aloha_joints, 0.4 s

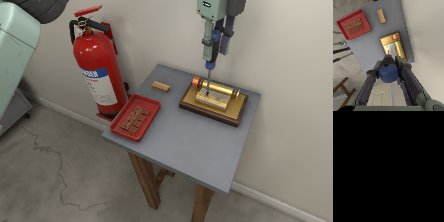R joints 14 118 86 71 64 101 -136, 560 -463 227, 0 0 -100, 73 -68 0, 32. Torso joints 615. Base. Camera 116 -397 547, 62 8 -78, 7 -100 -5
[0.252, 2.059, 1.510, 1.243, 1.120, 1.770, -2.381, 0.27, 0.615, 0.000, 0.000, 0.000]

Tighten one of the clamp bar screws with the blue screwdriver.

[0.271, 2.084, 1.504, 1.190, 1.106, 1.807, -2.361, 0.20, 0.615, 0.000, 0.000, 0.000]
